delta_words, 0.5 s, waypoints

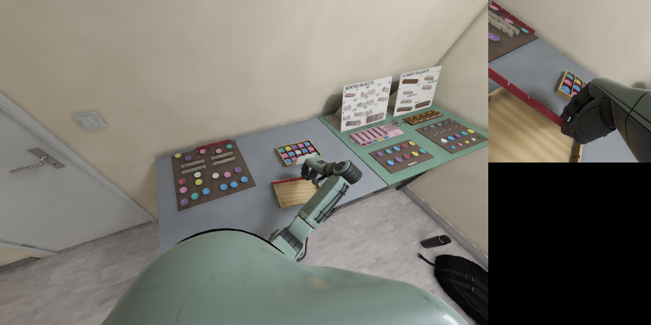R 322 704 461, -2 100 6, -20 -6 98, 0, tips 20 48 148, 31 64 150, 8 63 150, -14 52 67. Base. Head -20 52. Camera 1635, 0 79 62, 100 0 0

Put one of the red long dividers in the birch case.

R right 32 down 18 near 8 tipaway 0t502514495i498493497m499493496r500500500 B500500500 E500500
